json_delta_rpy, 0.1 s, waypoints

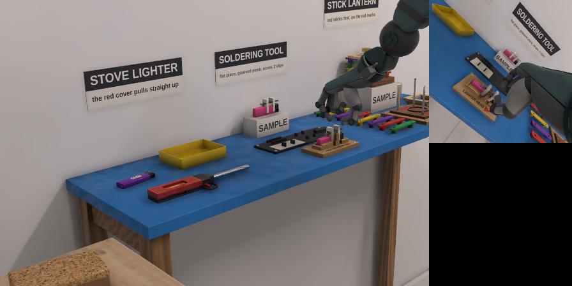R 474 175 52, 6 6 -100, 95 31 8, 12, tips 17 28 106, 17 66 107, 7 43 74. Base. Camera -535 919 391, 88 -39 -29, -41 -91 -4

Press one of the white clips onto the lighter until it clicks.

{"arm": {"position": {"x": 0.0, "y": 0.0, "z": 2.0}, "rotation": {"roll": -2.8, "pitch": -0.7, "yaw": 3.8}, "grip": 0.13, "thumb": {"thumb_x": -0.1, "thumb_y": 0.1, "thumb_z": -0.1}, "index": {"index_x": -0.3, "index_y": -0.1, "index_z": -0.1}, "middle": {"middle_x": 0.0, "middle_y": 0.0, "middle_z": 0.9}}, "base": {"forward": -0.5, "left": 0.0, "turn_left": 0.0}}
